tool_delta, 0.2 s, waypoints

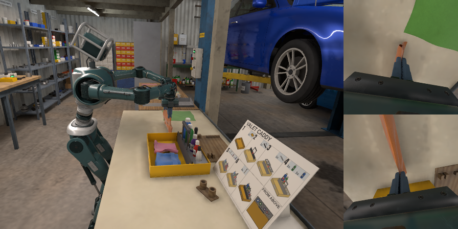R 3 459 1350, 1 100 -1, 98 -1 17, 2. L -33 461 1548, 0 100 0, 99 0 16, 2. Base. Camera 588, 1 31 95, 100 -4 0

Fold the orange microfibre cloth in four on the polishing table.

R501486508498500500498 L500487507497500500498 B500500500
